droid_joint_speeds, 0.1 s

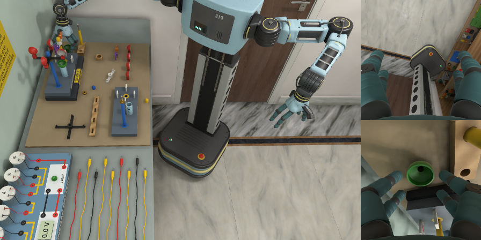R joints 81 86 -117 49 -53 58 21, 343 -700 50, 19 7 -98, -35 94 -1, 55, tips 19 -36 131, 19 35 131, -19 36 131, -19 -35 131. L joints 74 124 -79 130 -85 82 -33, 251 468 195, 0 0 -100, 77 -64 0, 112, tips 19 66 131, 19 -66 131, -19 -66 131, -19 66 131. Torso joints 774. Base. Camera 1180 408 1139, -56 -26 -79, -51 85 8

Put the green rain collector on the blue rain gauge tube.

[0.00, 0.00, 0.00, 0.00, 0.00, 0.00, 0.00, 0.59, 0.000, 0.000, 0.000, 0.000, 0.000, 0.000, 0.000, 0.000, 0.000, 0.000, 0.000, 0.000, 0.00, 0.00, 0.00, 0.00, 0.00, 0.00, 0.00, 0.00, 0.000, 0.000, 0.000, 0.000, 0.000, 0.000, 0.000, 0.000, 0.000, 0.000, 0.000, 0.000, 0.000, 0.000, 0.000, 0.00]
